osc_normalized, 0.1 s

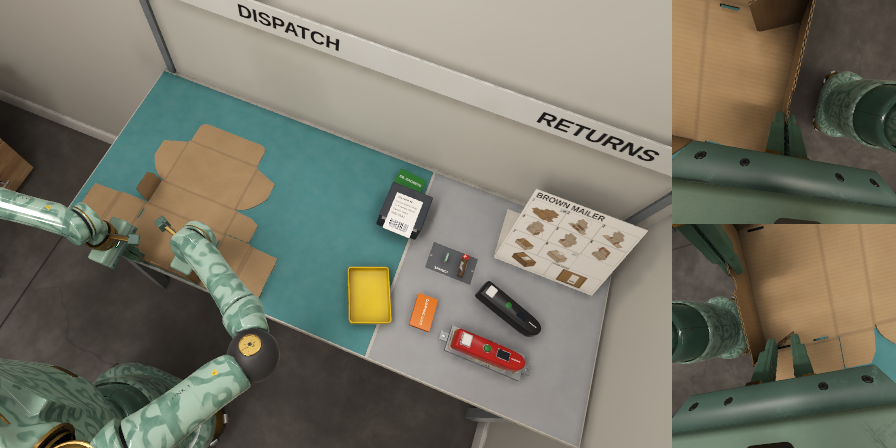R 498 -101 101, 6 33 -94, 100 -1 5, 20. L 449 29 70, 7 -26 -96, -100 0 -7, 3. Base. Camera 278 -531 1235, 36 10 -93, 38 -92 5

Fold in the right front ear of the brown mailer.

[0.064, -0.070, 0.015, 0.029, -0.038, -0.022, 0.73, -0.023, 0.001, 0.029, -0.011, -0.101, 0.004, 1.00, 0.000, 0.000, 0.000]
